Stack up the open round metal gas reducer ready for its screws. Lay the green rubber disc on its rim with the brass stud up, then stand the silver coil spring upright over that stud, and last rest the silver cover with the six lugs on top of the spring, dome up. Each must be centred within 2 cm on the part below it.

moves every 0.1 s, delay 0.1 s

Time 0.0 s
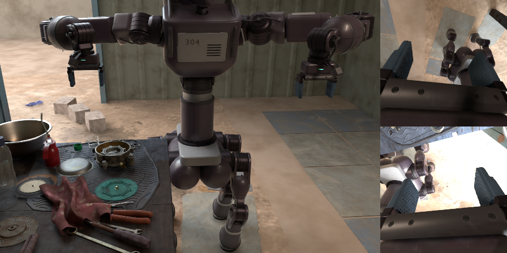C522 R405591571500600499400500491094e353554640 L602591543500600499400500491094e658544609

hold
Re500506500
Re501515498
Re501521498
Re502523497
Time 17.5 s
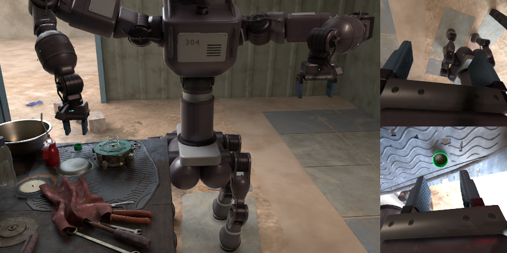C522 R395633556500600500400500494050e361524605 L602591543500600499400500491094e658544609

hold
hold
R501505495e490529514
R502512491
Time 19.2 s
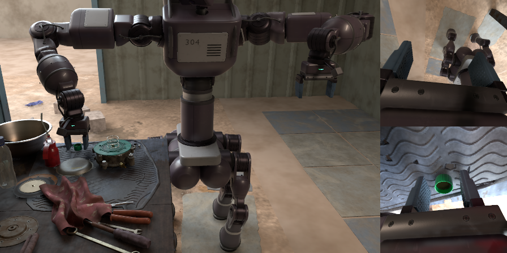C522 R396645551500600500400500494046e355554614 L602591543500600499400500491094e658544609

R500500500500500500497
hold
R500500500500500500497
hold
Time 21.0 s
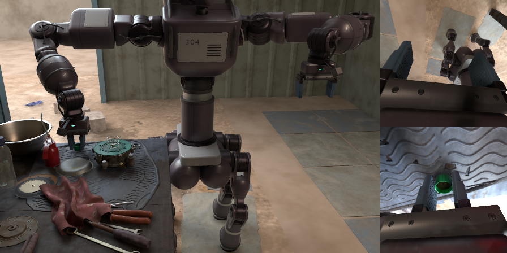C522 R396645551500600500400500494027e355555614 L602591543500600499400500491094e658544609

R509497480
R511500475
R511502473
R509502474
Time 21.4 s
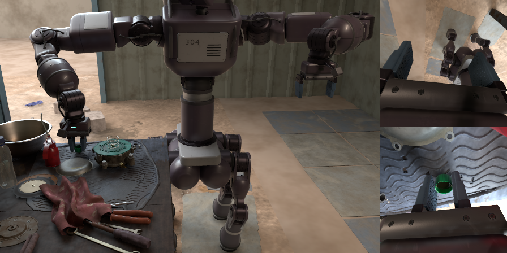C522 R399644544500600500400500494027e356562610 L602591543500600499400500491094e658544609

R506502480
R503502486500500500540
R501501493500500500540
R500500497500500500540
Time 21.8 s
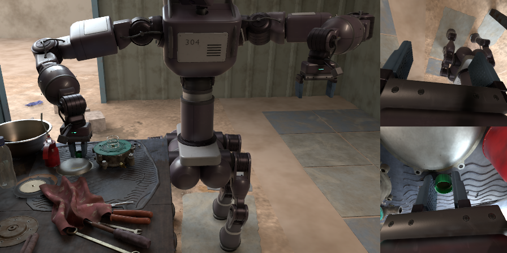C522 R402645535500600500400500494027e359570605 L602591543500600499400500491094e658544609

R500500499500500500540
R500500500500500500539
hold
hold
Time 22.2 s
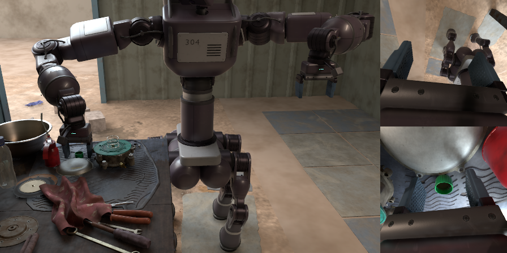C522 R402645534500600500400500494070e359571604 L602591543500600499400500491094e658544609

hold
hold
hold
R502501499500503500500
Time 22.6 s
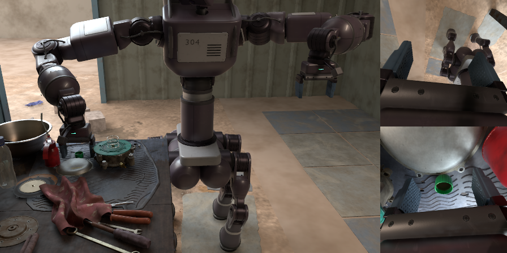C522 R402645534500600500400500494086e359570604 L602591543500600499400500491094e658544609

R505502499500505500500
R504504499500504500500
R502506500500502500500
R500506500
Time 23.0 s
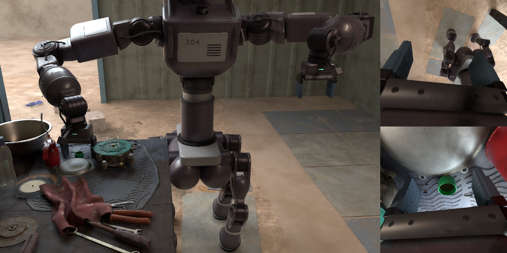C522 R403645534500600500400500498086e359572604 L602591543500600499400500491094e658544609

R500504500500501500500
R500503500
R500504500
R500505500
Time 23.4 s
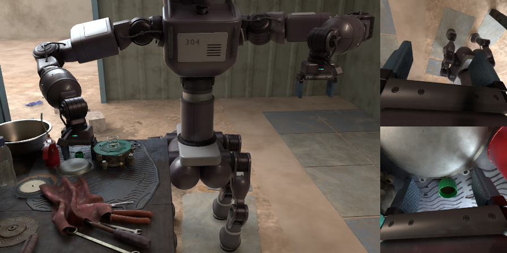C522 R403647534500600500400500500086e360573604 L602591543500600499400500491094e658544609

hold
hold
R500505500501500500460
R500505500501500500460
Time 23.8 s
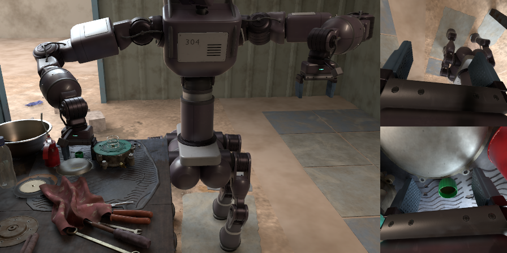C522 R403647534500600499400500500086e360573604 L602591543500600499400500491094e658544609

R500505500501500500460
hold
R500505500500500500460
R498505501501500500490
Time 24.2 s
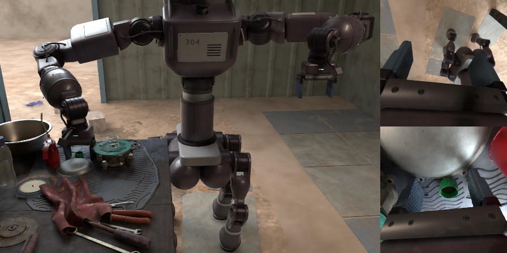C522 R404647534500600499400500500075e360573604 L602591543500600499400500491094e658544609

R499504501501500500490
R500503501501500500490
R501502501
R501501501
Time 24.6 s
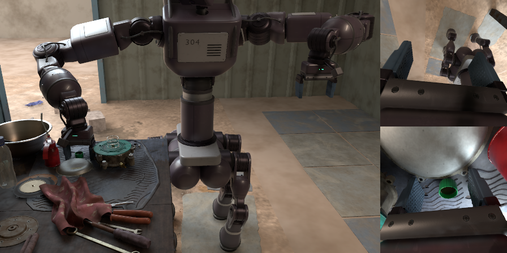C522 R403647534500600499400500500074e360573604 L602591543500600499400500491094e658544609

R500500501
R500499500501500500500
R500497500503500500500
R500494500505500500500
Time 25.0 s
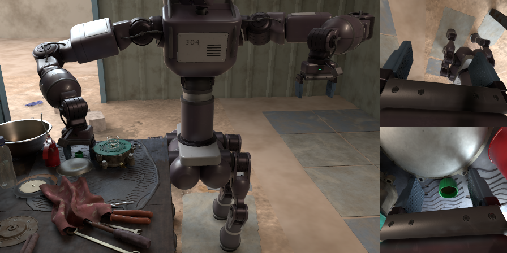C522 R403647534500600500400500500074e360573604 L602591543500600499400500491094e658544609

R500492500507500500500
R500490499508500500500
R500490499509500500500
R500490499508500500500
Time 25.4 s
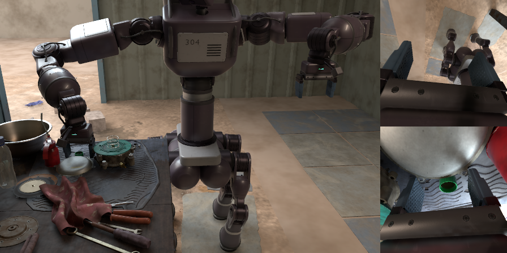C522 R403644534500600509400500500074e361573601 L602591543500600499400500491094e658544609

R500493501506500500500
R500496505504500500500
R500499507
R500501506500500499500
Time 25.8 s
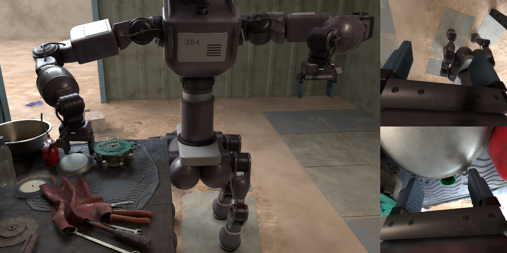C522 R403640534500598518400500500074e361573599 L602591543500600499400500491094e658544609

R500503504498500500460
R500502502498500500460
R500501501499500500460
R500500500500500500460
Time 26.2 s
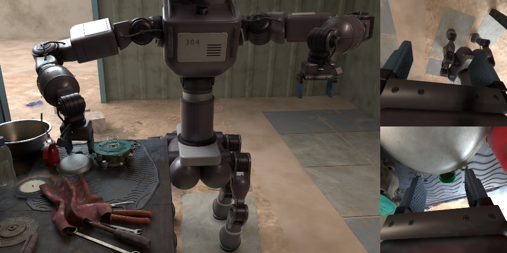C522 R403641536500599517400500500062e361572600 L602591543500600499400500491094e658544609

R500500500500500500460
R500500500500500500467
hold
hold
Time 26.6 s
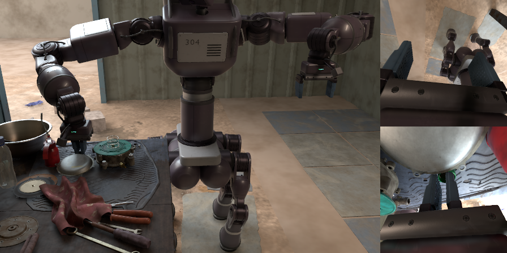C522 R403641536500599517400500500004e360571600 L602591543500600499400500491094e658544609

R500497500500500500530
R500495501500500500540
R500495501500500500540
R500499501500500500540
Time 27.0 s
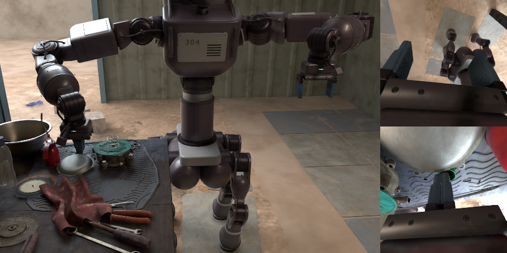C522 R403640536500599517400500500006e360571600 L602591543500600499400500491094e658544609

R500500500500500500540
R500501500500500500540
R500500500500500500537
hold
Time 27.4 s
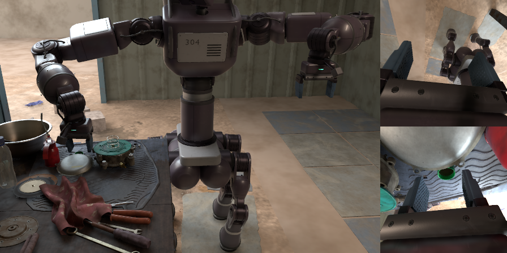C522 R403640537500599517400500500064e360570600 L602591543500600499400500491094e658544609

hold
R500500499499500500500
R502501495495502500500
R503502493490504500500
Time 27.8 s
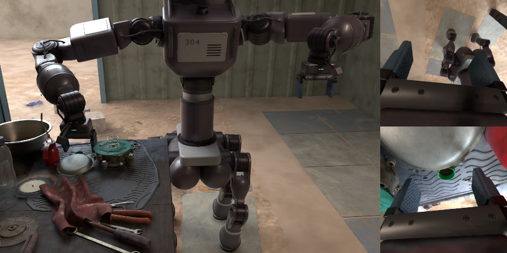C522 R403640537500599516400500500086e360570601 L602591543500600499400500491094e658544609

R503505495490504500500
R501507498492502501500
R500509499
R500509500
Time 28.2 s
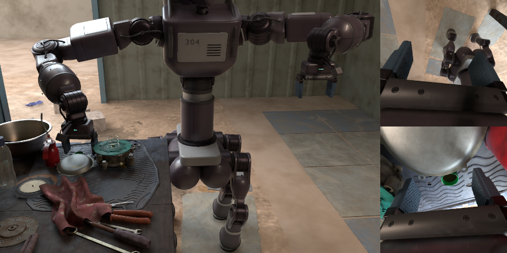C522 R404641534500600504400500504086e359571603 L602591543500600499400500491094e658544609

R500505500
hold
hold
R500500500500500500460
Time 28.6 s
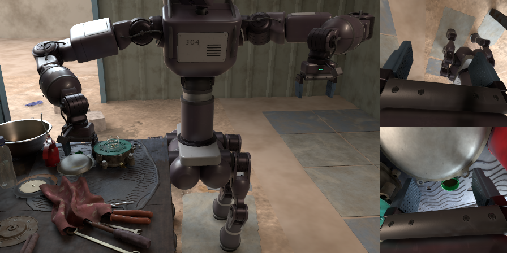C522 R404643534500600503400500504086e360572603 L602591543500600499400500491094e658544609

R500501500500500500460
R500501500500500500460
hold
hold
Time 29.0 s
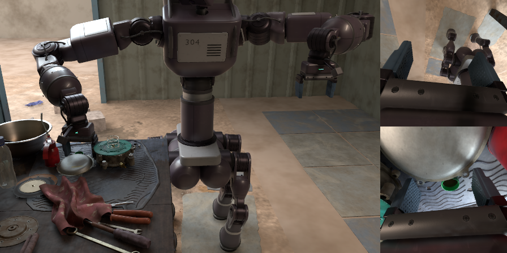C522 R404644534500600503400500504085e360572603 L602591543500600499400500491094e658544609

R500500500500500500490
R500499500500499500490
R499497501500499500490
R498497501500497500500
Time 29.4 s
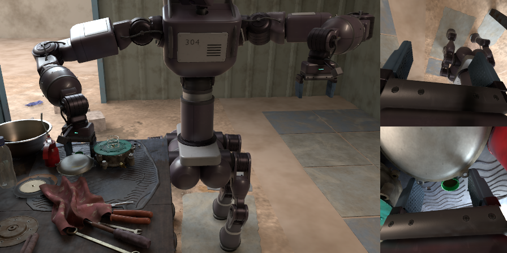C522 R404644534500600503400500504074e360572603 L602591543500600499400500491094e658544609

R496498502500495500500
R495499503500494500500
R494500503500493500500
R495501502500494500500
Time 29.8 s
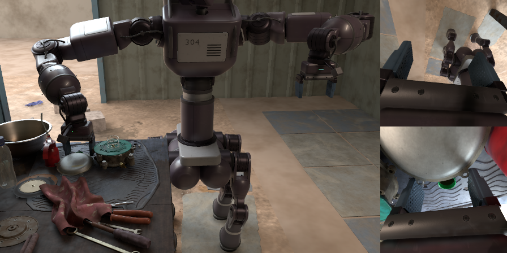C522 R403643535500600503400500498074e359570604 L602591543500600499400500491094e658544609

R497502501
R499502500
R500502500
hold
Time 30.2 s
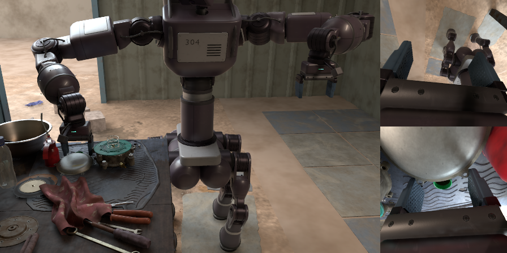C522 R401643536499600503400500492074e359569604 L602591543500600499400500491094e658544609

hold
hold
R500501500500500500510
hold
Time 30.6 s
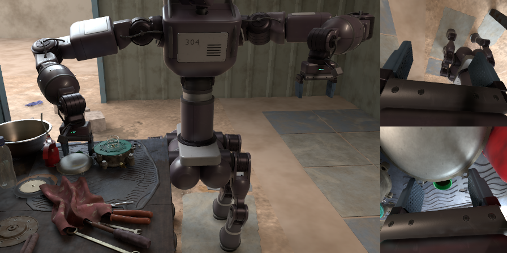C522 R401644536499600503400500492074e359569604 L602591543500600499400500491094e658544609

hold
hold
hold
hold
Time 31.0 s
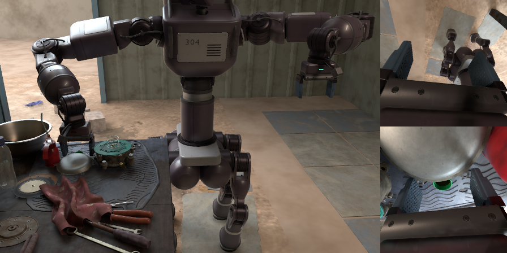C522 R401644536499600503400500492084e359569604 L602591543500600499400500491094e658544609

hold
R500499498500499500500
R500501496496498499500
R501504494489499499500
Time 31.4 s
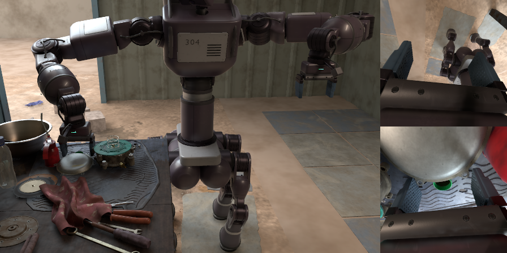C522 R401644535499600503400500492084e359569604 L602591543500600499400500491094e658544609

R501505496487500499500
hold
hold
hold
